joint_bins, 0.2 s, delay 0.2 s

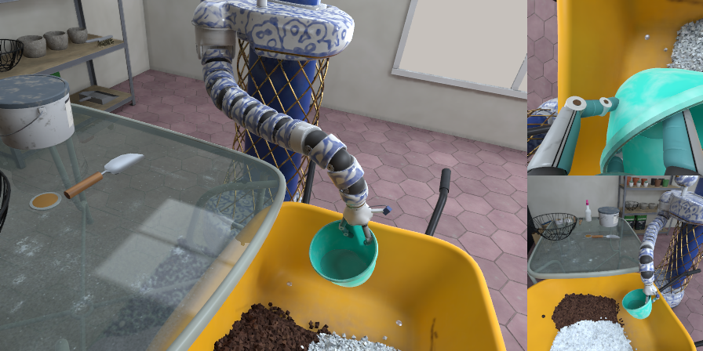R joints -46 29 -12 4 18 -31 83, 381 631 636, -27 24 -93, 94 -15 -31, 29, tips 0 -1 137, 28 18 145, -28 18 145. Torso joints 236. Camera 1351 781 1474, -72 -40 -57, -53 85 7

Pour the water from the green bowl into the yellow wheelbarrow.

128 127 128 129 127 127 129 69 128 128 128 128 128 128 128 128 128 125
